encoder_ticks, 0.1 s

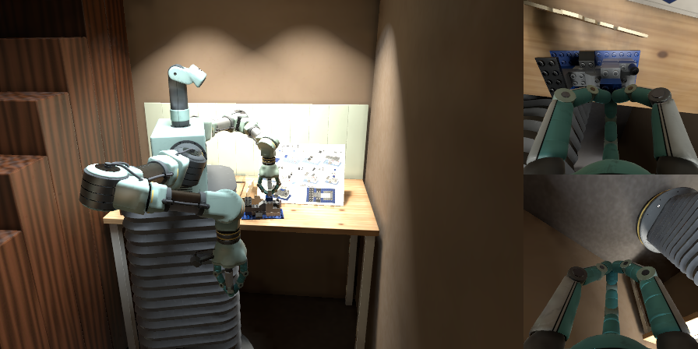R joints 68 124 -82 134 -115 87 83, 148 -518 170, 1 -1 -100, 14 99 0, 0, tips 0 -6 146, 7 6 146, -6 6 147. L joints 85 57 -100 129 -131 96 68, 374 254 100, 1 0 -100, 91 41 1, 3, tips 0 11 133, 7 -4 133, -8 -5 133. Torso joints 408. Base. Camera 107 -1402 810, 13 93 -34, 99 -14 -1
2818,3457,1114,3572,745,3041,2996,0,0,-6,146,7,6,146,-6,6,147,3018,2698,907,3515,561,3143,2819,3,0,11,133,7,-4,133,-8,-5,133,408,0,0,2048

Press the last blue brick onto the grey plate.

2818,3456,1115,3572,745,3041,2996,0,0,-2,145,2,4,144,-2,2,145,3003,2696,902,3508,549,3132,2823,0,0,6,133,3,-2,133,-3,-2,133,408,0,0,2048
